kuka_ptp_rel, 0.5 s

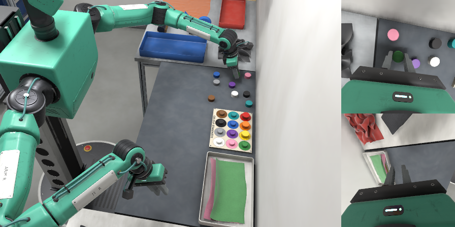R joints 72 75 -74 130 65 -77 -34, 511 -338 152, 42 0 -91, -91 -1 -42, 20. L joints 63 51 -66 77 65 -70 25, 733 420 34, 34 0 -94, 0 -100 0, 31. Torso joints 604. Base. Camera 637 -817 1092, -13 65 -75, 98 19 0

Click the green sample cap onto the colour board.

R: PTP_REL {A1 -0.06, A2 0.00, A3 -0.04, A4 -0.01, A5 -0.07, A6 0.06, A7 0.02}
L: PTP_REL {A1 1.71, A2 -2.05, A3 -0.07, A4 1.84, A5 -1.14, A6 -2.94, A7 3.37}
L: GRIP(25.3)
